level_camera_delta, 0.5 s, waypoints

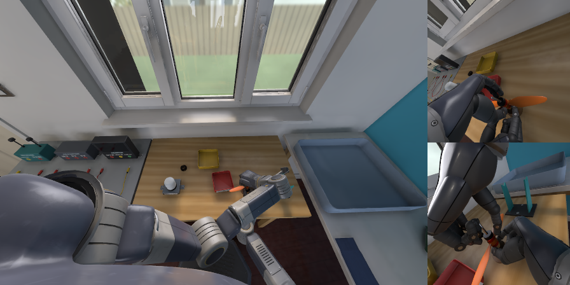R 178 746 290, -24 53 82, 96 0 28, 4, tips 15 33 124, 16 59 125, 7 45 63, -10 43 56, -22 42 51. L 175 701 296, 0 100 0, 64 0 -77, 28, tips 15 -25 124, 24 -68 126, 6 -68 125, -10 -40 66, -22 -39 60. Base. Camera 786, 0 78 63, 100 0 0

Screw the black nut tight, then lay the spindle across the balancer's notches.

R500500500500500500496t505532485i507468482r500500500l500500500 L500500499500500500490t500495500i500506500m500505500r500500500l500500500 B500500500
